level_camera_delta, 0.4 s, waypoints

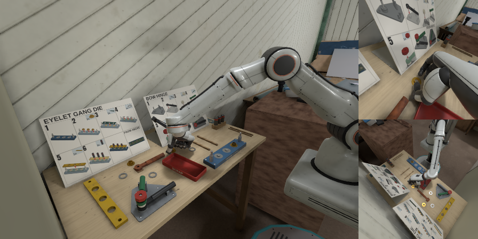R -46 536 843, -31 93 19, 49 -1 87, 12, tips 24 43 155, 24 91 157, 9 62 105, -14 57 94, -30 55 84. Base. Camera 546, -1 39 92, 100 2 0

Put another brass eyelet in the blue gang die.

R500503500500501500492t500505499i501492499m500500499r500499500l500500500
